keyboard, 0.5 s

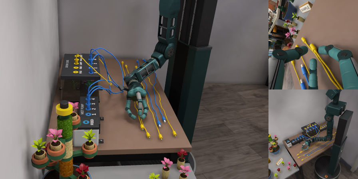R 79 706 1136, 15 53 -83, -10 85 52, 27, tips 0 -22 152, 19 11 153, -19 11 153. Base. Camera 1529, 4 45 89, 100 -8 0

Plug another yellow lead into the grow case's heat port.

> d16 f14 s31 e2
